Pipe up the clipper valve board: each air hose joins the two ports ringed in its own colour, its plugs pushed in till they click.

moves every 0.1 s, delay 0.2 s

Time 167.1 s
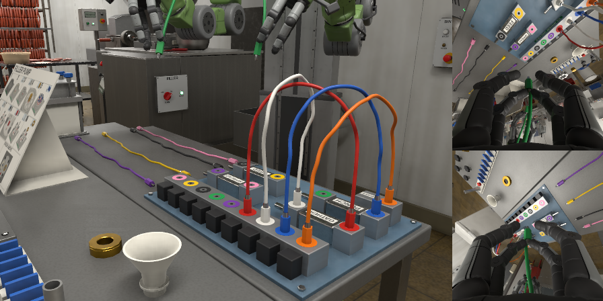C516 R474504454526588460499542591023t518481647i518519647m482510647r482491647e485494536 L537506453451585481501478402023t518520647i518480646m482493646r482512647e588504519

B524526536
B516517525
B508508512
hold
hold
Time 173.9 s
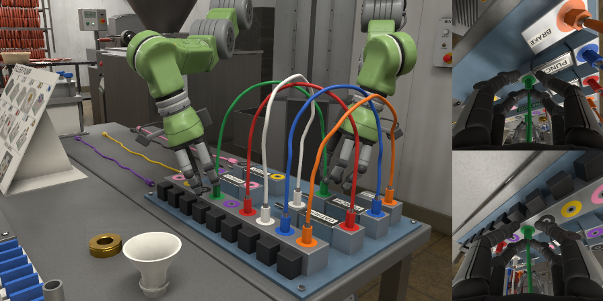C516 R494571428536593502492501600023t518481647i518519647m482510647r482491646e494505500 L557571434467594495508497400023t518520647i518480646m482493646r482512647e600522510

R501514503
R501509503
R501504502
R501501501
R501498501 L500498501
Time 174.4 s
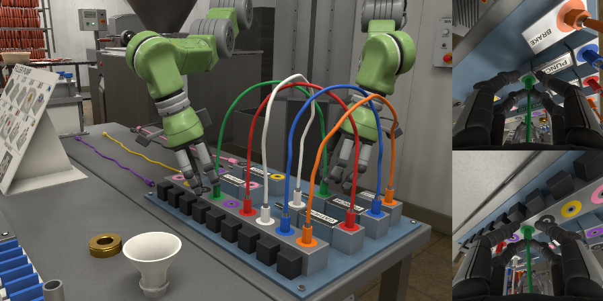C516 R494571428536593503492500600023t518481647i518519647m482510647r482491646e494505500 L557570434468594495508498400023t518520647i518480646m482493646r482512647e600522510

R500497501
hold
hold
Rt500502500i500498500m500475484r500523485 Lt500497500i500503500m500523484r500474485
R500498501m500510500r500489500 Lm500486500r500507499
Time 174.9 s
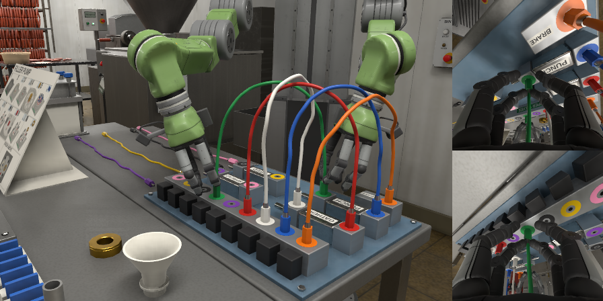C516 R494571428535594503492500600023t518481647i518519647m482510647r482491646e494505500 L557570434468595496508498400023t518520647i518480646m482493646r482512647e600522510

Rt500502500i500498500m500512499r500488500 L500499501m500484500r500508499
R500499501m500513500r500487500 L500500501i500501500m500483500r500509500
R500499502m500506500r500495501 L501499502m500493501r500505501
R499495501m500499501r500501501 L502495502m500502500r500500501
R497486501r500504500 L504486501r500498500
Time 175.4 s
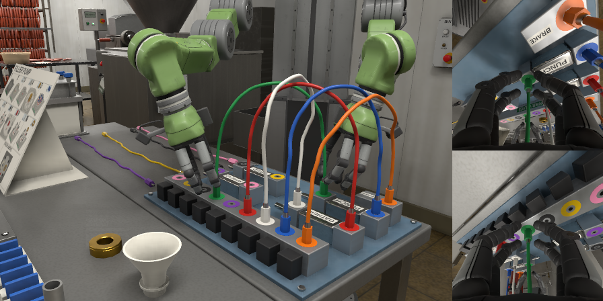C516 R494570428535594502492501600019t518483646i518517647m482521646r482479646e494505501 L557570434467594496508498400018t518517647i518483646m482478646r482519646e600522510

R495476501499500500500m500497500r500503500 L505476501m500504500
R495465501497501500500m500498500 L505465501499500501500
R496455502495500501500 L504456502497500502500r500499500
R498448503492500501500 L503449502496500503500
R500444503489500501500e500497506 L501446501495501504500e500484497
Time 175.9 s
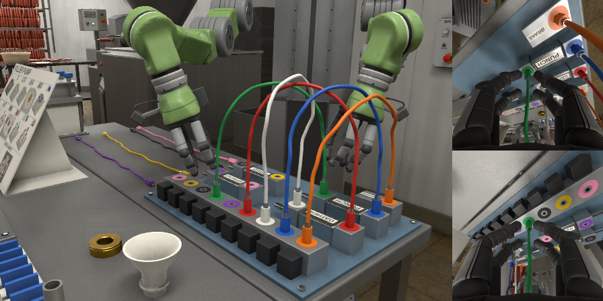C516 R491553428534594497492506599018t518483647i518517647m482517647r482483647e494503503 L559553434466594493508495400018t518517647i518483646m482483646r482518646e600519510

R500441502488500501500 L500443500494501505500
R500441501487500502500 L499442500494500505500
R500444502488500502500 L499445499494500505500
R501448502489500501500 L499450500495500504500
R500459501492500501500 L499460500496500503500
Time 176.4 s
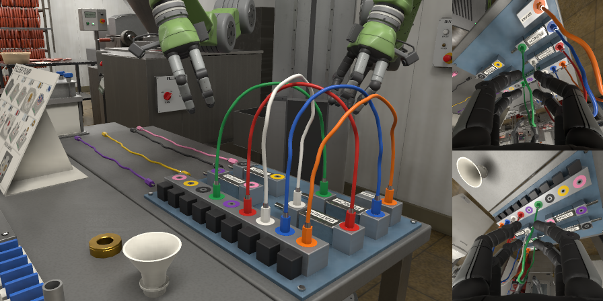C516 R491523428531592475492528596018t518483647i518517647m482517647r482483647e495500508 L559524433458589483509485402018t518517647i518483646m482483646r482517646e600511508

R500472501494500500500 L500472500497500503500
R500484501497500500500 L500485500
L500494501
hold
hold
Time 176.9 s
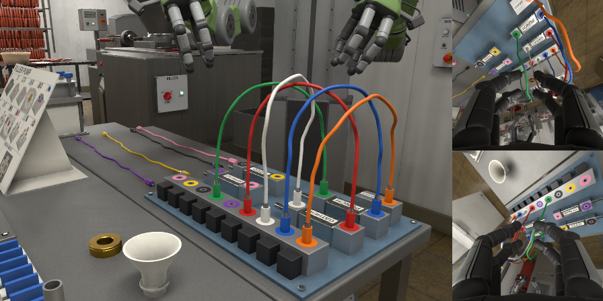C516 R491513428530590469492535593018t518483647i518517647m482517647r482483647e494497509 L558514433455587480509482402018t518517647i518483646m482483646r482517646e600506506

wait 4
L501500501
hold
hold
hold
B500499497
B499495489
B498489476
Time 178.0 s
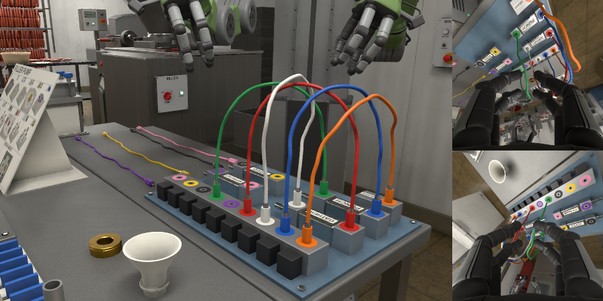C516 R491513428530590469492535593018t518483647i518517647m482517647r482483647e494497509 L558514433455587480509482402018t518517647i518483646m482483646r482517646e600506506

B497482463
R496499504 B495476452
B494471442
B492468433
B492465427
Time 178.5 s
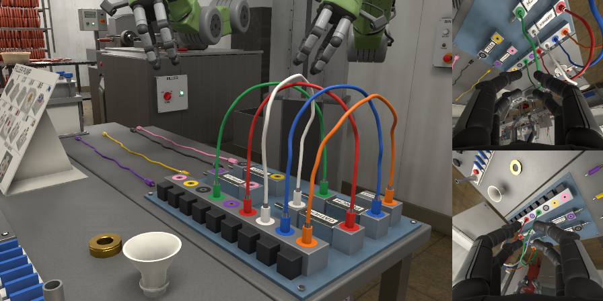C516 R461513448525590464508535593018t518483647i518517647m482517647r482483647e480497525 L528514442452587488493482402018t518517647i518483646m482483646r482517646e584506506

B491463423
B491462421
B490463420
B491464422
B492465427
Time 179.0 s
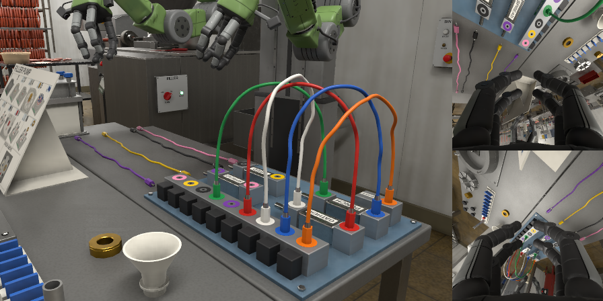C516 R422513487515590459531535588018t518483647i518517647m482517647r482483647e458497561 L486514465451587500468482407018t518517647i518483646m482483646r482517646e554506514

B493468433
B493472442
B495477452
B496482463
B498489475
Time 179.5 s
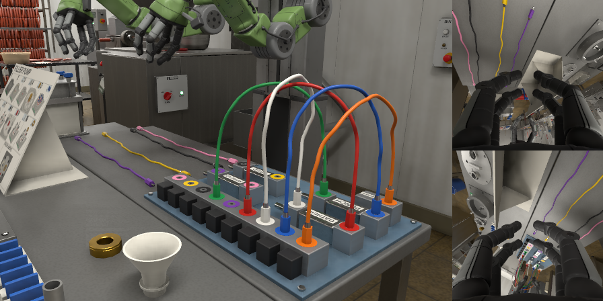C516 R395513535505590456551535578018t518483647i518517647m482517647r482483647e449497594 L452514497452587511447482417018t518517647i518483646m482483646r482517646e531506527

B499495488
hold
hold
hold
hold
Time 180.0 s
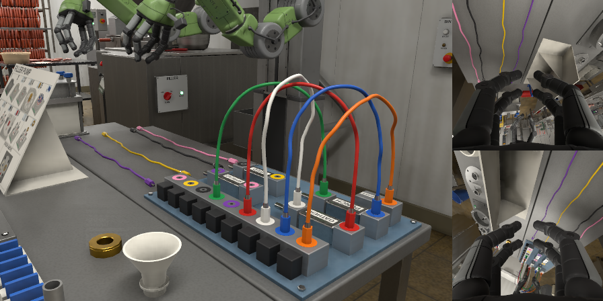C516 R393513540503590457554535577018t518483647i518517647m482517647r482483647e448497600 L448514501453587513444482419018t518517647i518483646m482483646r482517646e527506530

hold
hold
R501503502e499503499 L501503501e499503499
R501510500e499510499 L501510500e499510499
R501518499e499518499 L501518500e499518499
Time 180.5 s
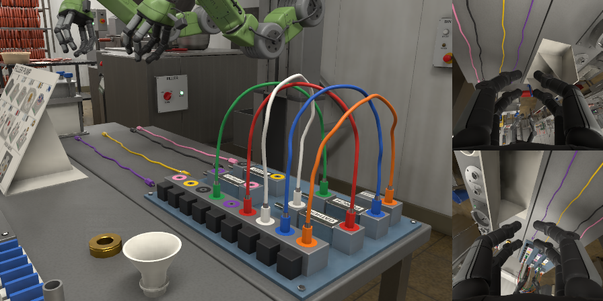C516 R393514540503590457554535577018t518483647i518517647m482517647r482483647e448497600 L448515501453587513444482419018t518517647i518483646m482483646r482517646e527507530

R501523499e499523500 L501524500e499524500
R501528500e500527500 L501528500e500527500
R501526501e500526500 L501526501e500525500
R501522502e499523500 L501522502e499523500
R501521501e499522500 L501521501e499522499
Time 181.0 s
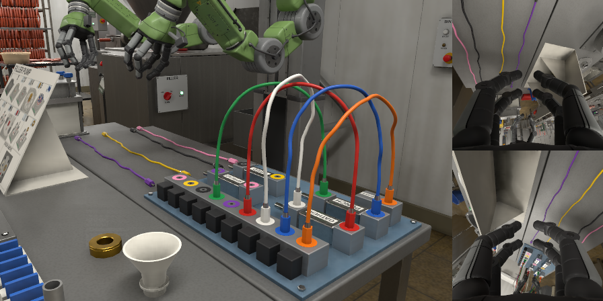C516 R393527540503590457554535577018t518483647i518517647m482517647r482483647e448509600 L448528501453587513444482419018t518517647i518483646m482483646r482517646e527519530

R501521501e499522500 L501521500e499522499
R501518500e499520499 L501519500e498520499
R501511500e498514499 L501512501e498515498
L501504501
R501500501
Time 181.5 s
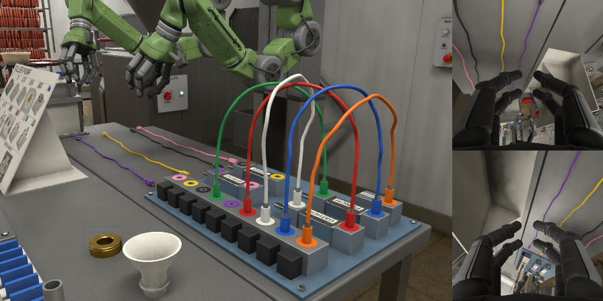C516 R393536540503590457554535577018t518483647i518517647m482517647r482483647e448520600 L448537501453587513444482419018t518517647i518483646m482483646r482517646e527529530

hold
hold
hold
R500501503502501502500 L501502499499500498500
R498503506505502504500 L502503497497501496500
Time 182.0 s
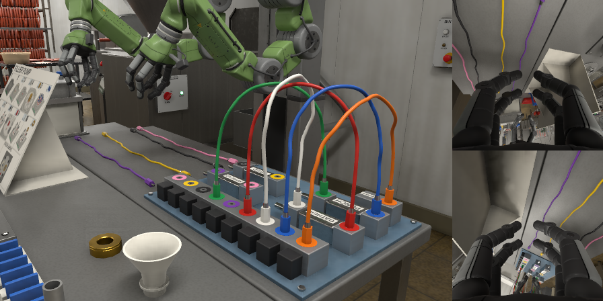C516 R393536540503590457554535577018t518483647i518517647m482517647r482483647e448520600 L448537501453587513444482419018t518517647i518483646m482483646r482517646e527529530

R497505510510504507500 L503506494495501493500
R495508513514505510500 L504509490493501490500
R494511516518507513500 L504511487491502487500
R492513518520508515500 L504512486489503485500
R492513518521508516500 L504513486489502485500
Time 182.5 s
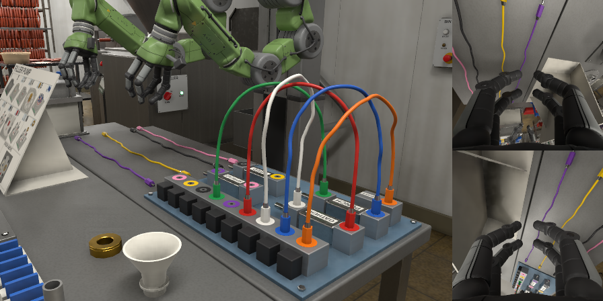C516 R390540547484596479556527579018t518483647i518517647m482517647r482483647e452520599 L450542496469595504439483423018t518517647i518483646m482483646r482517646e525524529

R492514518522508515500 L504514486489502485500
R492514518522508515500 L504514487489502485500
R492515518522508516500 L504514487489502484500e485495498
R493516517521508516500 L503514486489502484500e484497498
R493516517521508516500 L503514487489503485500
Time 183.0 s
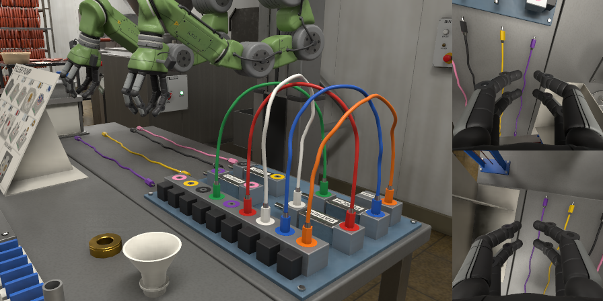C516 R384547556460590515561514578018t518483647i518517647m482517647r482483647e460523596 L453549488494599488432487428018t518517647i518483646m482483646r482517646e519518529

R492516517521508516500 L503514487489503485500
R492517517522508516500 L503515487489502485500
R492517516522508516500 L503515487489502485500
R492518516521508515500 L503515488489503485500
R493516514519507514500 L503514489490503486500
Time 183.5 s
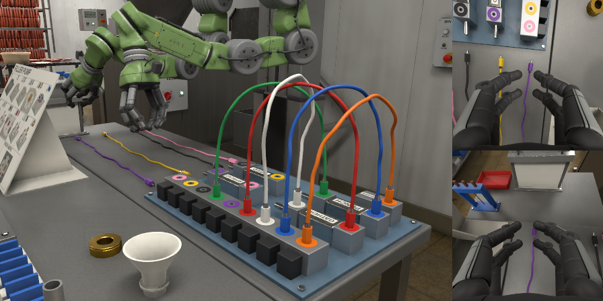C516 R379556567442559556570503571018t518483647i518517647m482517647r482483647e463529592 L455557480523592467426495433018t518517647i518483646m482483646r482517646e511517528

R494514513516506512500 L502512490491502488500e487499500
R496510510512504509500 L502508493493501492500e490499499
R498507507507503506500 L502505496496501495500e494499500
R500503504503501503500
R501500502501500501500
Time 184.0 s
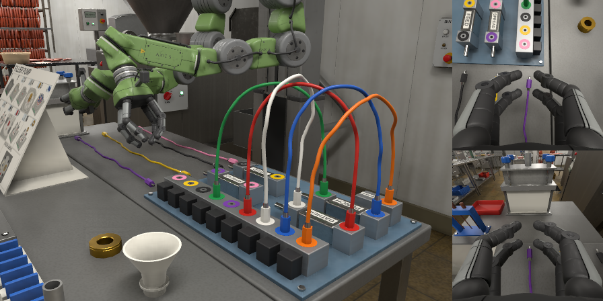C516 R376561572439535571576500565018t518483647i518517647m482517647r482483647e461532588 L456562475537582457423500436018t518517647i518483646m482483646r482517646e506517528

R501499501
hold
hold
hold
R501507501 L500500500499501500500
R502516501500501500500 L500502500
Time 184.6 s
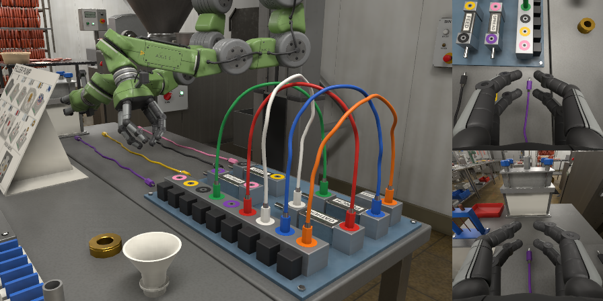C516 R376561572439534571576500565018t518483647i518517647m482517647r482483647e461532588 L456562475537582456423500436018t518517647i518483646m482483646r482517646e506517528

R502529501 L500504500500503500500
R502538501500501500500 L499504499500504500500
R502540501 L499504499500504500500
R502533501 L500503500500503500500
R502523501499500500500 L501502500
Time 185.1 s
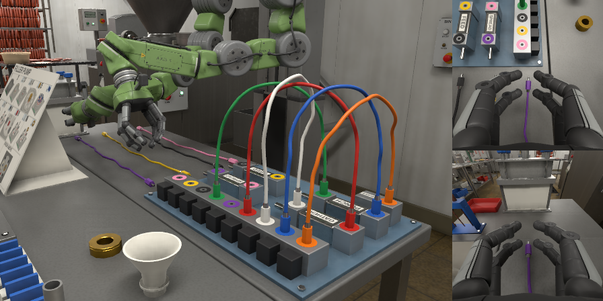C516 R376574573440534573577499564018t518483647i518517647m482517647r482483647e459534586 L455564474535582454421500439018t518517647i518483646m482483646r482517646e507519528

R502514501
R501507501
R501505501
hold
hold
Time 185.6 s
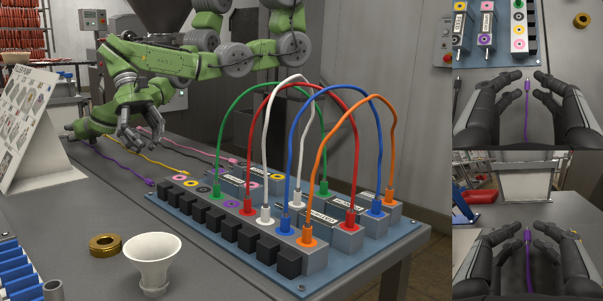C516 R377584573440534573577500563018t518483647i518517647m482518647r482483646e458534584 L455565474534582454419500441018t518517647i518483646m482483646r482517646e507519528

Rm500499500
hold
Rt500503500i500497500m500497500r500503500
Rt500505500i500495500m500494500r500505500
Rt500505500i500495500
Rt500505500i500495500m500493499r500505500
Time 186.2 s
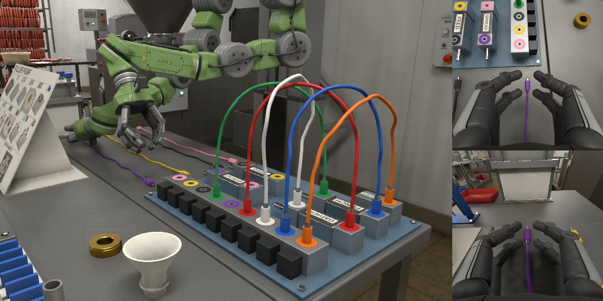C516 R377584572440534573577500563014t518485647i518515647m482517647r482485647e458534584 L455565474534582454419500441018t518517647i518483646m482483646r482517646e507519528

Rt500505500i500495500m500492499r500505500
Rt500505500i500495500r500505500
Rt500505500i500495500m500493499r500505500
Rt500504500i500495500m500498499r500501500
Rt500509495i500485492m500482491r500516492
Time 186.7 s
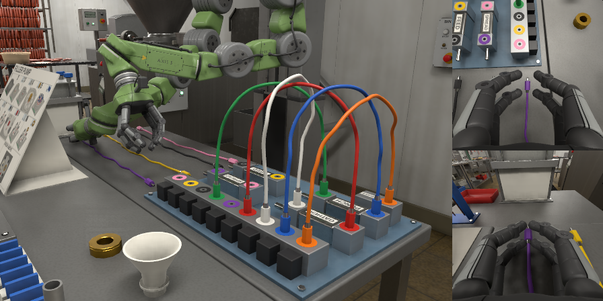C516 R377584572440534573577500563000t518493647i518508647m482513648r482490647e458534584 L455565474534582454419500441018t518517647i518483646m482483646r482517646e507519528

Rt500523485i500466476m500463476r500535476
Rt500536471i500452454m500447454r500551454
Rt500539468i500450449m500445448r500553448
Rt500538469
Rt500537469
R500498502497500498500 L500501501
R500495502493500494500 L500503501499500499500
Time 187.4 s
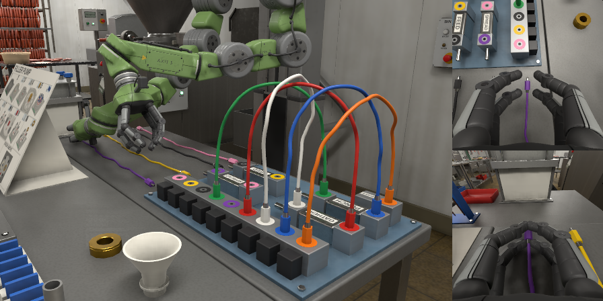C516 R377584572440534573577500563000t518497645i518505645m482511646r482492646e458534584 L455565474534582454419500441018t518517647i518483646m482483646r482517646e507519528

R500490503488500490500i500450450 L500506501498500498500
R499486503483500487500 L500508502497500498500
R499484503480500485500 L501509502496500498500
R498484503480500484500 L501510502496500498500
R498485503482500485500 L500511502495500497500
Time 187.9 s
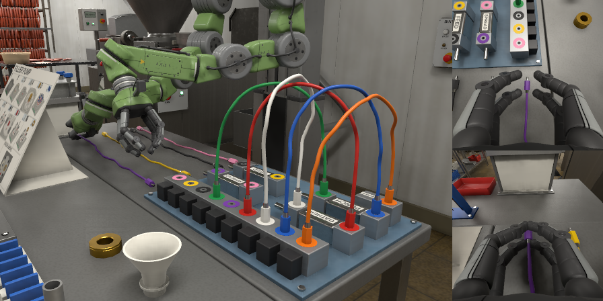C516 R376581573448557563577500564000t518497645i518505645m482511647r482492646e460535592 L455568474536580451419500441018t518517647i518483646m482483646r482517646e506521529

R498488502485500487500 L499512502493501495500
R499492502490500491500 L498514503488500491500
R500496502494501495500 L498516504483500488500
L497517505480500486500
L498517505479501486500
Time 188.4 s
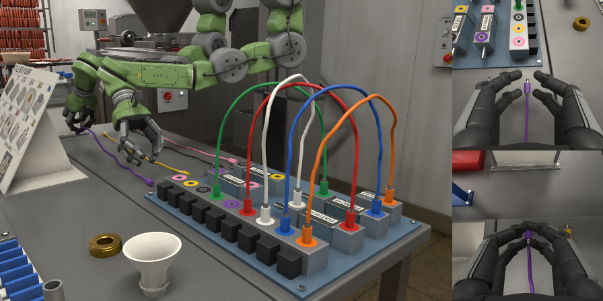C516 R376576573463582545577500564000t518497645i518505645m482511647r482492646e457531596 L454575475546564438420500441018t518517647i518483646m482483646r482517646e500524531

R501499500 L498515505482501488500
Re499498499 L499514504487500491500e476508503
L500511502493500495500
L502509501
L502505500
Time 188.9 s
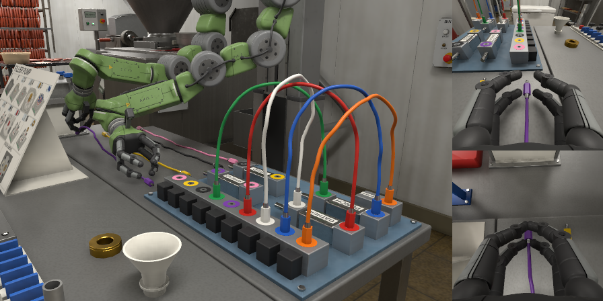C516 R375576573464582544577500563000t518497645i518505645m482511647r482492646e457531596 L453582477556534424419500441018t518517647i518483646m482483646r482517646e487527533

L502504500
hold
L501500501500500500500
hold
L501500500
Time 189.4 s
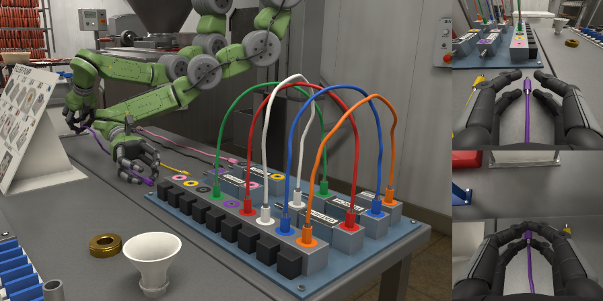C516 R376576573464582544577500563000t518497645i518505645m482511647r482492646e457531596 L453584477556534424419500441018t518517647i518483646m482483646r482517646e487528533

hold
Lm500500501
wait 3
R502499499 Lm500501500
Lr500500501
hold
hold
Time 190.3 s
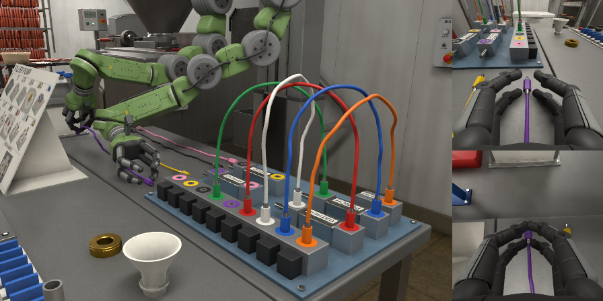C516 R376576573464582544577500563000t518497645i518505645m482511647r482492646e457531596 L453584477556534424419500441018t518517647i518483646m482483647r482517646e487528533

Lt500495500i500504500m500506500r500495500
Lr500494500
Lt500495500i500505500m500506499r500494499
Lt500495500i500505500m500507499r500493499
Lt500495500i500505500m500507499r500493499
Lt500495500i500505500
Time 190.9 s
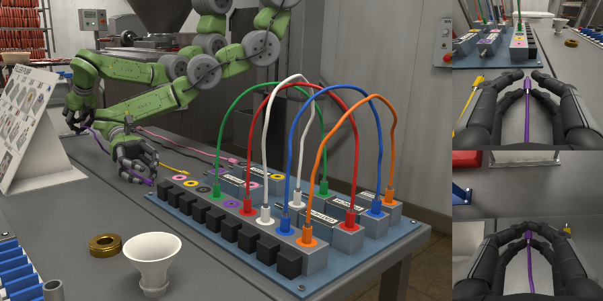C516 R376576573464582544577500563000t518497645i518505645m482511647r482492646e457531596 L453584477555534424419500441008t518512647i518487646m482487647r482513647e487528533

Lt500495500i500505500m500501499r500499499
Lt500495500i500505500
Lt500495500i500505500
Lt500494499i500506499
Lt500495499i500508499
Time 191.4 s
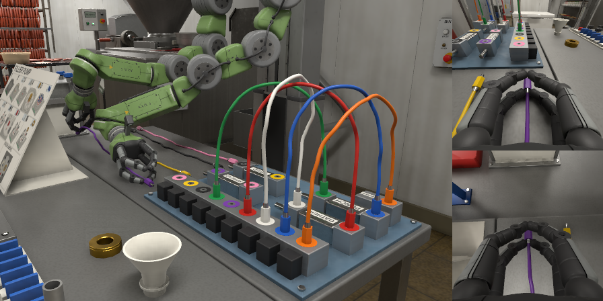C516 R376576573464582544577500563000t518497645i518505645m482511647r482492646e457531596 L453584477555534424419500441000t518505647i518492647m482489647r482511647e487528533

Lt500493496i500511495m500508497r500492497
Lt500488493i500518490m500515493r500485493
Lt500494497i500508496m500505498r500494498
Lt500485493i500521489m500518492r500482492
Lt500470480i500541470m500538474r500461474
Lt500459465i500553446m500551452r500448452
Lt500459464i500554444m500552450r500448450
hold
Lt500461466
hold
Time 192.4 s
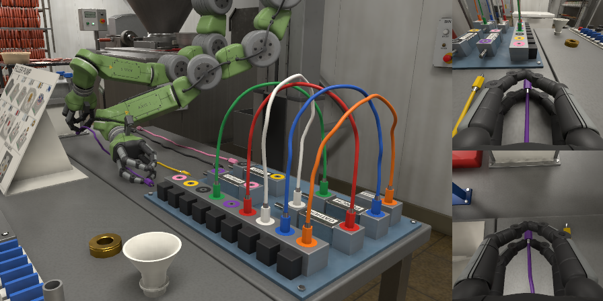C516 R376576573464582544577500563000t518497645i518505645m482511647r482492646e457531596 L453584477555534424419500441000t518501646i518493647m482491646r482510646e487528533

hold
R501498500 L501497501503500502500
R502496499499500499500 L501494502506500504500
R503494498498500498500 L500488502510499508500
R504492497496500498500 L500483503514498511500
R505490496495500497500 L499479503518498514500
R506490495495500496500 L498478504521499516500
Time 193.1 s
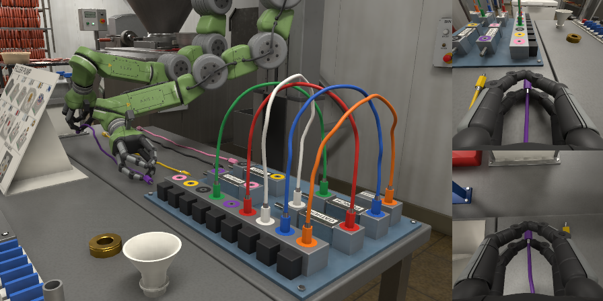C516 R376574572466584542577500563000t518497645i518505645m482511647r482492646e456530596 L452580478552550430420500440000t518501646i518493647m482490646r482510646e493527532

R506489494496501496500 L497477503522499516500
R506489494496501496500 L498478503521499516500
R509488491495501496500 L499479501520500514500
R514488487493502496500 L501480497518503511500
R522486480492504496500 L504480491514508507500
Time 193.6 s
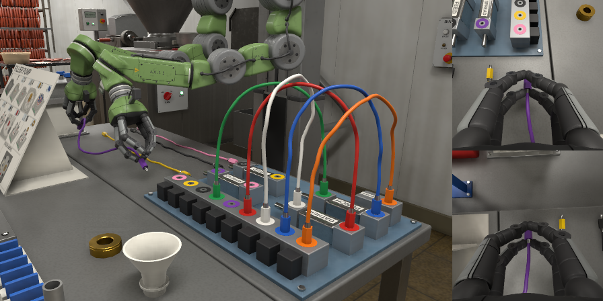C516 R380569569472589535578500562000t518497645i518505645m482511647r482492646e455527596 L450570480533584456421500439000t518501646i518493647m482491646r482510646e504523529

R529484474492505496500 L507481486511512504500
R534483469491506496500 L509481481508514502500
R537483466490506496500 L510482479506516501500
R539483465490507495500e509485493 L510482478505517500500e505497496
R539483465490507495500e504489495 L509482478505518500500e504492491
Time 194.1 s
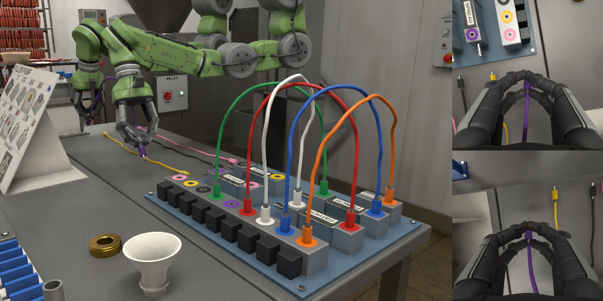C516 R397560552482596521584504554000t518497645i518505645m482511647r482492646e459522593 L454560471517593469408504461000t518501646i518493647m482490646r482510646e510519525

R539482465490507495500e503497494 L509482478506518500500e503489490
R539483464490507495500 L510483479506517499500e502491489
R539483464490507495500 L510481478505517500500
R539482465490507495500 L509481478505518500500
R539483466490507495500 L509482479505518500500e499492486
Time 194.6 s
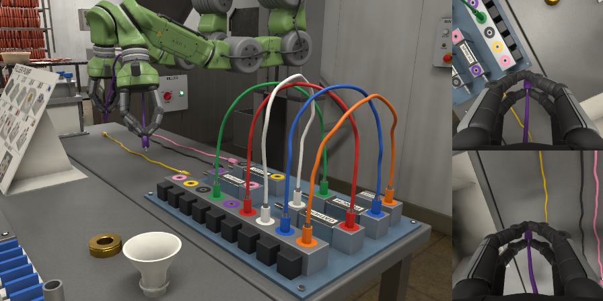C516 R415552535491599507590505543000t518497645i518505645m482511647r482492646e463518589 L457552461509596474401507489000t518501646i518493647m482490646r482510646e512514520

R539483465489507496500 L509481480505517500500e498493484
R539483465489507496500 L509481480505517500500e498490483
R539482465489507495500 L509481480505518500500e498486482
R539483465490507495500e503500492 L509482480505518500500e497486481
R539483465490506495500 L509482480505518500500
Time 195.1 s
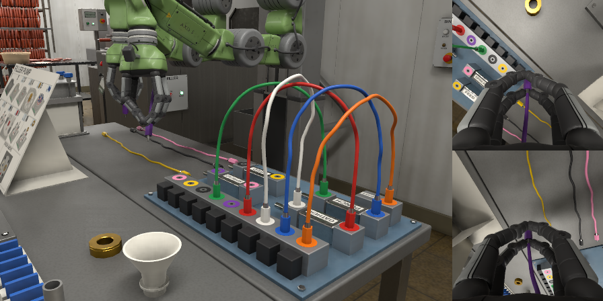C516 R438543514499599488596505529000t518497645i518505645m482511647r482492646e468517584 L462542448502598483403506524000t518501646i518493647m482490646r482510646e512509512

R539483465490506495500 L509481481505518500500
R538484466489507495500 L509482481505517500500
R535485469490507496500 L507483483505516500500
R531486473491505497500 L507485486504514500500
R522489481494504498500 L505489491503510500500
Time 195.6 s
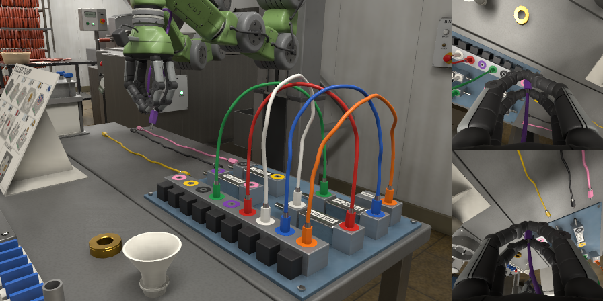C516 R456536497504596473598501518000t518497645i518505645m482511647r482492646e473519575 L466534439498600492414502551000t518501646i518493647m482490646r482510646e511498502

R514493489496502498500 L503492495501506500500
R507496496 L502495499
L501498501500501500500
R500499502499500500500
hold
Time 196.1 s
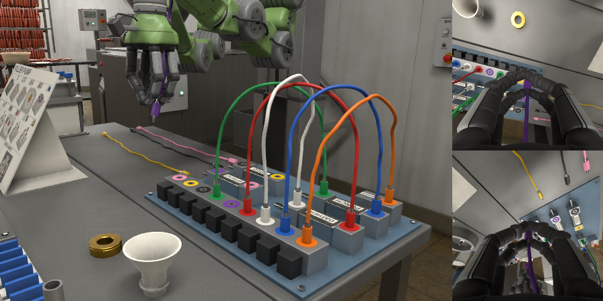C516 R463533490505594467599500515000t518497645i518505645m482511647r482492646e475520571 L467531436497600495420501560000t518501646i518493647m482491646r482510646e511494499

hold
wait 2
R500499503 L500498502
L500498503
R500499503
hold
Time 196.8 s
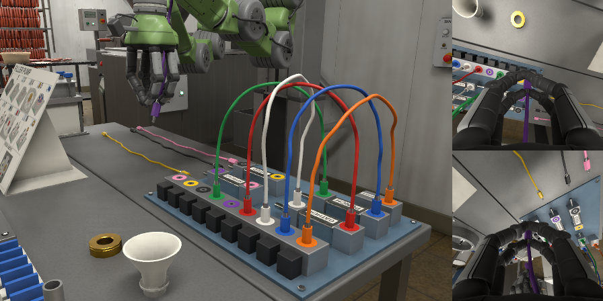C516 R463533490505594466599500515000t518497645i518505645m482511647r482492646e475521571 L467531436497600495420501560000t518501646i518493647m482491646r482510646e511494499

hold
hold
Lt500490491i500529480
Lt500519501i500489499
hold
Li500486501
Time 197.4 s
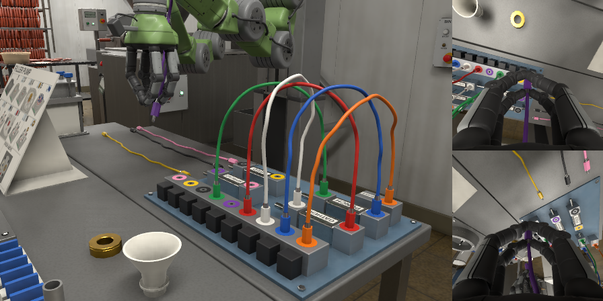C516 R463533490505594466599500515000t518497645i518505645m482511647r482492646e475521571 L467531436497600495420501560000t518510645i518493645m482491646r482510646e511494499

hold
hold
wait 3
Rt500505496i500478486
Rt500484502i500514501
hold
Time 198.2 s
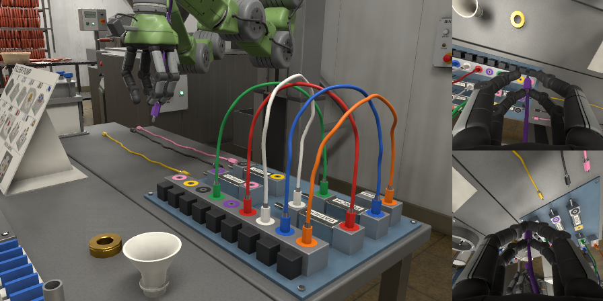C516 R463533490505594466599500515000t518497645i518505645m482511647r482492646e475521571 L467531436497600495420501560023t518520647i518481646m482491646r482510646e511494499

hold
hold
hold
hold
hold
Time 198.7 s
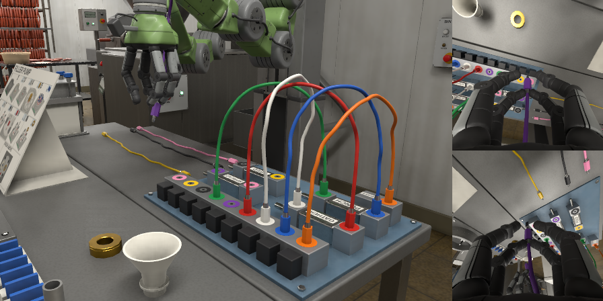C516 R463533490505594466599500515022t518481647i518519646m482511647r482492646e475521571 L467531436497600495420501560023t518520647i518481646m482491646r482510646e511494499

hold
R500497502 L500497502
R500491502e499491499 L500491502e498492499
R500483502e499483499 L500482502e499483499
R501476502e499477498 L501474501e499477498
R501472502e499474497 L501471502e498474498
R501472502e499474498 L501472502e499474498
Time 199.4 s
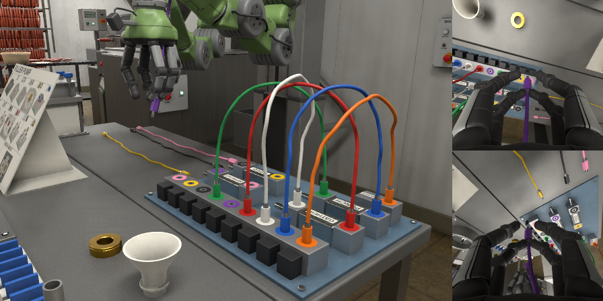C516 R462527490505594466599500515022t518481647i518519646m482511647r482492646e475515571 L467525436497600495420501560023t518520647i518481646m482491646r482510646e511488499

R501474502e499475499 L501475502e499476499
R500477502e499476499 L501477501e499477499
R500477501e499476499 L500476501e499477498
R500480502e499479500 L500479502e499480499
R501486502e500485500 L501486502e499486499
